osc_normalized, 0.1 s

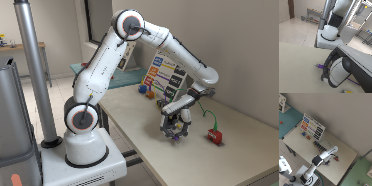R 413 -81 18, -18 -23 -96, -92 39 8, 0, tips 24 53 155, 27 74 157, 9 62 98, -14 58 88, -30 57 79. Base. Camera -37 -744 529, 38 85 -35, 90 -43 -4

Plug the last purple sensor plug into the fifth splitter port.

[0.012, 0.017, 0.053, 0.054, -0.057, -0.032, 1.00, 0.000, 0.000, 0.000, 0.000, 0.000, 0.000, 0.000, 0.000, 0.000, 0.000, 0.000, 0.000, 0.000, 0.000, 0.000, 0.000, 0.000, 0.000]
